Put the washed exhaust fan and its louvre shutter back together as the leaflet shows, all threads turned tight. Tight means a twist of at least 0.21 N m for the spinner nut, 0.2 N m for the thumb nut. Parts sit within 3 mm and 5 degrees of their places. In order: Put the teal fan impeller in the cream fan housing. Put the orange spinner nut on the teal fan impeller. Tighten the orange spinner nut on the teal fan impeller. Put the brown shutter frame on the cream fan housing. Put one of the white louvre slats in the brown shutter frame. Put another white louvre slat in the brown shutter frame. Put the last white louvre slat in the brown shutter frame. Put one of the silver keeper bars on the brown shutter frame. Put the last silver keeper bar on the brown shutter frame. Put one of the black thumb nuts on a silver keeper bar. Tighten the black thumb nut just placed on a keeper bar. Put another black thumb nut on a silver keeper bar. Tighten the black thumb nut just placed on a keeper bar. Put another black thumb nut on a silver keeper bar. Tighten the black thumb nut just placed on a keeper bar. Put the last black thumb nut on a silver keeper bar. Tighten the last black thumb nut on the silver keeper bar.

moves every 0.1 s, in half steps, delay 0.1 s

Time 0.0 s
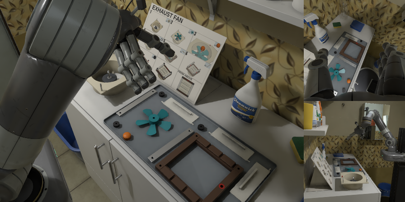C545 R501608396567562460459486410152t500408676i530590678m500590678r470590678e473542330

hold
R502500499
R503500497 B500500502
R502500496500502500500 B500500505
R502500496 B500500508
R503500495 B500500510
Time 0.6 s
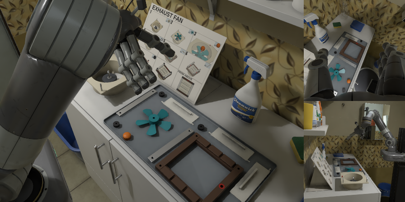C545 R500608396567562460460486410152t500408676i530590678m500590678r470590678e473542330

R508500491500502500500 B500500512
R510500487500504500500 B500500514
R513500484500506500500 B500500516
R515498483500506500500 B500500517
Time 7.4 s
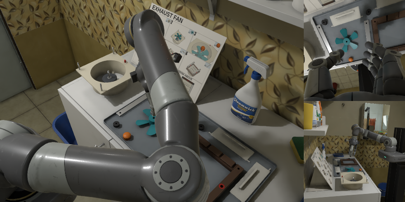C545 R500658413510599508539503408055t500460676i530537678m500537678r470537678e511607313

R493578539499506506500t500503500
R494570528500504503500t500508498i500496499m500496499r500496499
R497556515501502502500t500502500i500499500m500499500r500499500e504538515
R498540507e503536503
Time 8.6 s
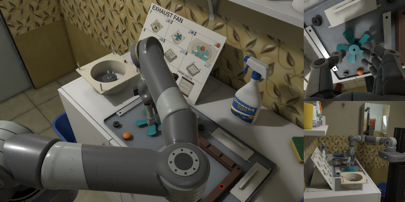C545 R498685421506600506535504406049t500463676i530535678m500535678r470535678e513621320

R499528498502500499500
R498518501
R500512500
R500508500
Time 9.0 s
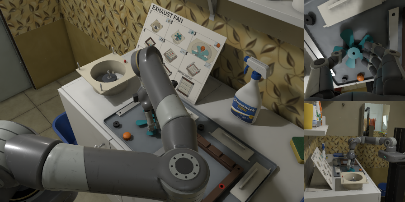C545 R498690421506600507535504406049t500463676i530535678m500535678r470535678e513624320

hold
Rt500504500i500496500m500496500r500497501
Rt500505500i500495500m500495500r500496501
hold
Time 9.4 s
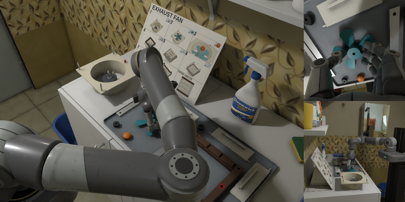C545 R498691421506600506535504406045t500465676i530533678m500533678r470533678e513623320

Rt500505500i500495500m500495500r500496500
Rt500505500i500495500m500495500r500495500
Rt500501500
Rt500501499i500501500m500500501r500501500
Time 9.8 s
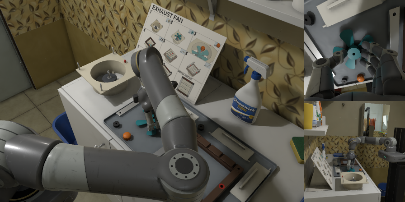C545 R498691421506600506535504406039t500468676i530528678m500530678r470528678e513624320

Rt500505499i500499500m500499500r500500499
Rt500510497i500497499m500496499r500498499
Rt500513497i500495499m500495499r500496499
hold
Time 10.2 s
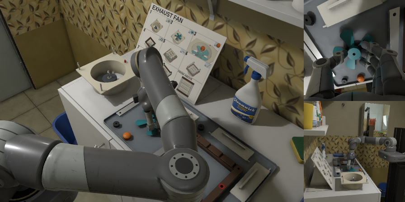C545 R498691422507600507535504406036t500470675i530527677m500529678r470526677e513624320

R499496498t500511497i500495499m500494499r500497500
R500490497t500511497m500493498r500497500
R502484499i500496500m500491498r500497500e500496500
R500478500t500506499i500499500r500499500e500496503
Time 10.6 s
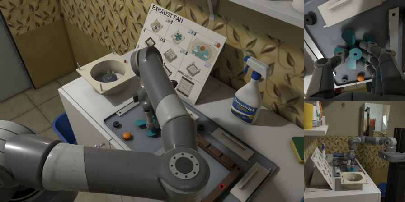C545 R498689421506600507535504406034t500474675i530522677m500531678r470523677e513623320

R498472501t500501500i500501501m500494499r500502501
R500466500t500500501i500503501r500503501
R499468498m500495499
R500470500
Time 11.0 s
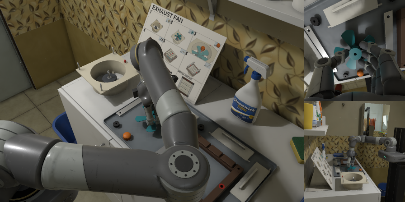C545 R498682421506600507535504406036t500471676i530524678m500530678r470525678e513619320

R500482500t500502499
Rt500503499m500495499
hold
hold
R484482521506504498500
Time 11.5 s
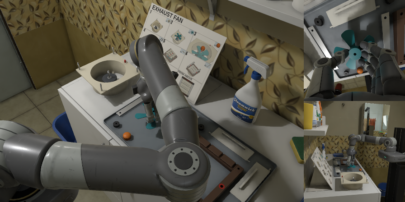C545 R498680421506600507535504406036t500471676i530524678m500530678r470525678e513618320

R463462543512508496500t500502499
R448452557515510493500e505500550
R445450562518510493500
R443450567517510496500t500503499m500495499
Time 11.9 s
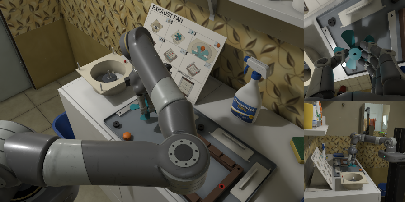C545 R490672431511598515529511405036t500471676i530524678m500530678r470525678e514617330

R443452569514512499500t500504499
R443456572513512500500t500505499i500499500m500494499r500499500e497496579
R443462572513512503500
R439466575509510505500
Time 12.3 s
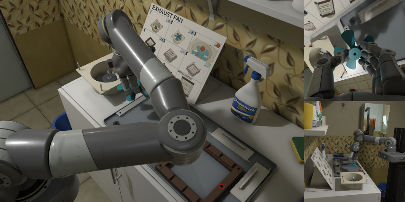C545 R477661447513596524521521405035t500471676i530524678m500530678r470525678e513615347

R437472574503510507500t500504499m500495499
R436476577498512507500t500503499
R438480579495514507500t500502499i500501500r500501500e463490610
R436484580488514504500e451488617
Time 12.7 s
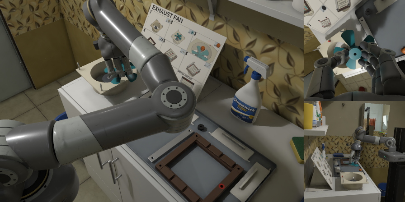C545 R463655464511597524511522403035t500472676i530523678m500530679r470524678e507611370

R438490579483512504500t500501500m500496499e439478616
R444500571480512504500t500502500m500495499
R454514558480510501500t500503499m500494499
R472524538487506500500m500495499
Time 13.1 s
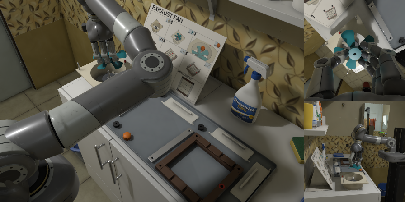C545 R450655480510599508500508400036t500471676i530524678m500530679r470525678e492606393

R487526519494504499500t500504499
R498518504
hold
hold
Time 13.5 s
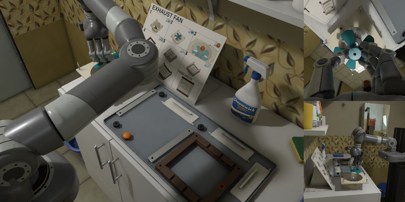C545 R448659483510599503498503400035t500471676i530524678m500530679r470525678e490607397

hold
R502526499e506526498
R502552496498500501500e507548499
R502560496e506554501
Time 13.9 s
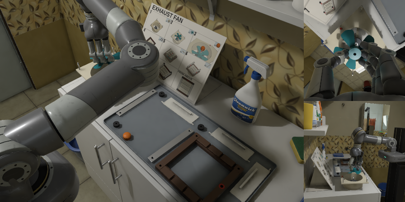C545 R448663483510599503498503400035t500471676i530524678m500530679r470525678e490612397

R500550497e504548499
R500536497e501536502
R502528499e502526499
R500528500
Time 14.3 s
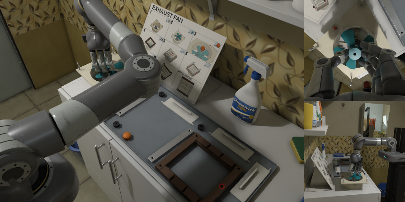C545 R448673483509600503498503400035t500471676i530524678m500530679r470525678e491620397

R500530500e498530501
R500528500
R500528500
R500520500
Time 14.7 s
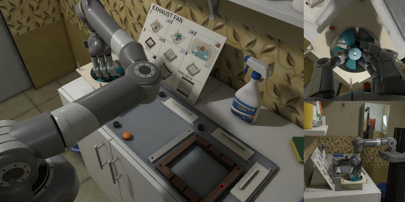C545 R448680483509600502498503400035t500471676i530524678m500530679r470525678e491626397

R500510500
R500504500
hold
hold
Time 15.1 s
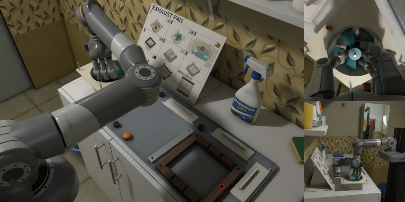C545 R448682483510600503498503400036t500471676i530524678m500531679r470525678e491627397

Rt500502499m500496499
Rt500501500m500499500
Rt500499500i500501500m500501500r500501500
Rt500498500i500503500m500502500r500503500
Rt500496500i500504500m500503500r500504500
Rt500495500i500505500m500504500r500505500
Rt500494500i500508500m500505500r500507500
Rm500504499
Rm500501499
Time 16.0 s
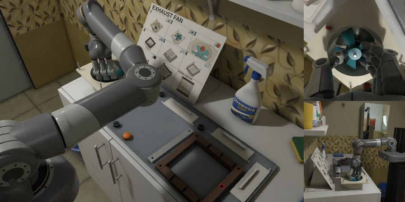C545 R448682483510600503498503400046t500465676i530531678m500535679r470532678e491627397

Rm500499499
hold
Rm500499500
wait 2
R502472499
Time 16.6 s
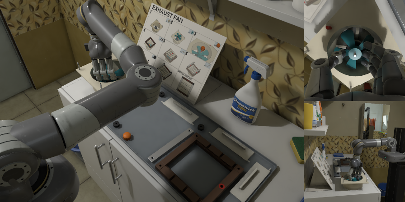C545 R448682483510600503498503400048t500463676i530534678m500535678r470534678e491627397

R502444496t500504499i500496500m500496500r500497500e503472497
R505424483506498501500t500503499i500499500m500499500r500499500
R511420466513494500500t500506499i500498500m500498500r500498500
R518426439520488499500t500501500r500501500
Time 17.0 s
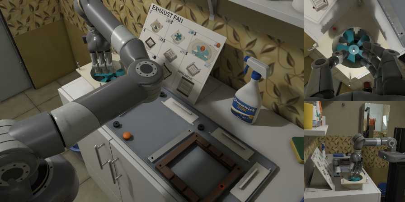C545 R449667479510599508500508400043t500466675i530532678m500533678r470533678e495620392

R524440419524484498500t500503500i500499500m500498500r500499500
R528454408522482495500t500500501i500498500r500498500e558512397
R529464405518482493500t500502500i500499500m500499500r500499500
R527476403511482494500t500499500m500499500r500499500
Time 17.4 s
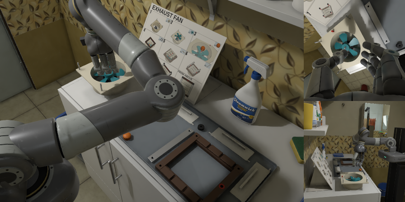C545 R455656460511596527514525404040t500468676i530531678m500531678r470531678e507621370

R529486402505482493500
R532498402498482494500t500499500
R532508402492482493500e519502402
R530518404485482494500e512500413
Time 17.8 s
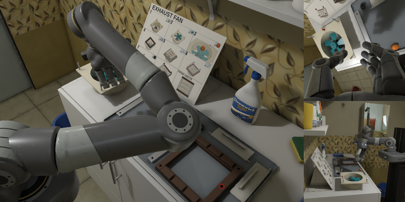C545 R462655439512595529528525407040t500467676i530531678m500531678r470531678e513622347

R530526406482482497500e505496417
R529536409477482500500e501498419
R528546413474484503500
R528554421471484505500
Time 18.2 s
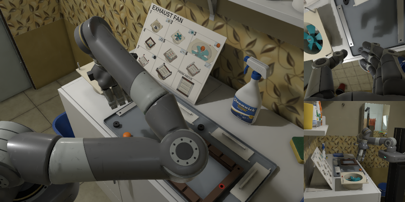C545 R468662419510598517541511409040t500467676i530531678m500531678r470531678e514622328

R526560427468486508500
R521562440472488507500
R516560456479492506500
R508548475487496503500e498514488
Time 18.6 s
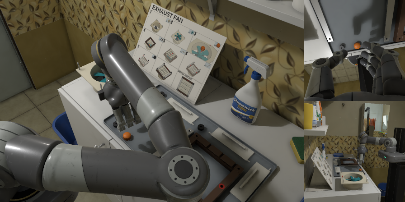C545 R473676405503600498549497413040t500467676i530531678m500531678r470531678e513622318

R504536489493498501500
R500520497
hold
R500500500
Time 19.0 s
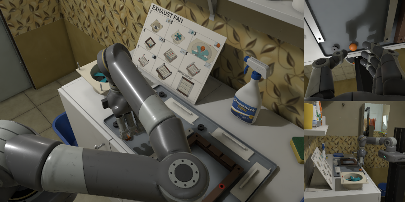C545 R473681403503600495550494413040t500467676i530531678m500531678r470531678e513624318

hold
R500504500
R499520498
R497538500
R498544501
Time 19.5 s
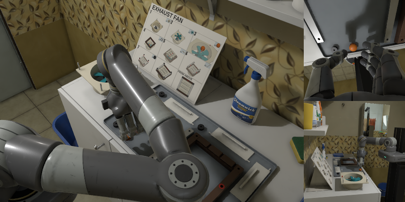C545 R473684403503600495550494413040t500467676i530531678m500531678r470531678e512626318

R500540500
R499528498
R500518500e499518496
R500512500
